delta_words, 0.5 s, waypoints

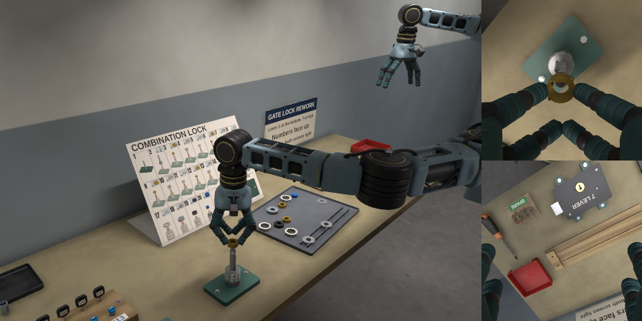R 552 281 1377, 0 100 0, -95 0 -30, 112, tips 19 -66 131, 19 66 131, -19 66 131, -19 -66 131. L -8 526 792, 0 100 0, -100 0 -2, 20, tips 19 17 130, 19 -19 131, -19 -6 127, -19 8 128. Base. Camera 660, 1 39 92, 100 -2 0

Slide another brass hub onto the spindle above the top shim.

R right 0 L down 39 close 14t500492497i500514495m500502499r500498499
